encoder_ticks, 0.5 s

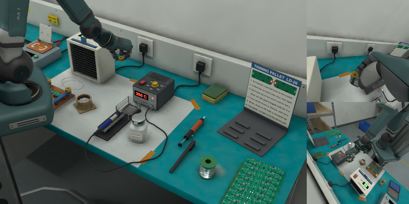R joints -17 7 144 -13 35, 464 153 161, 7 38 -92, 98 -19 0, 10, tips 16 29 124, 16 63 125, 7 45 62. Torso joints 574. Base. Camera 43 -1102 917, 33 73 -60, 91 -41 0
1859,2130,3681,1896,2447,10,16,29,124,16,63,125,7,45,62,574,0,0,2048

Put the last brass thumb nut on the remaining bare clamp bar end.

1859,2130,3681,1896,2448,0,17,37,122,17,56,123,7,45,62,574,-136,8,1974
